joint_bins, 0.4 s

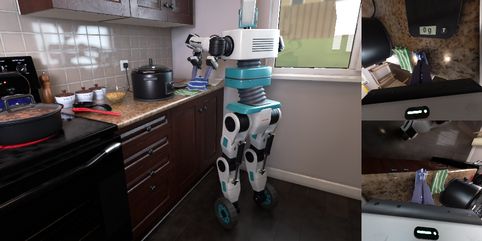R joints 67 18 -66 97 90 -79 45, 390 91 989, -19 55 -81, -40 71 57, 3. L joints 99 -1 -118 49 112 -111 -105, 484 145 989, -38 44 -81, 40 -71 -57, 3. Torso joints 401. Base. Camera -1060 1061 1226, 85 -43 -31, -47 -88 -3

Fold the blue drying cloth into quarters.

128 129 127 128 127 127 127 0 127 126 129 124 127 129 127 1 128 128 128 128
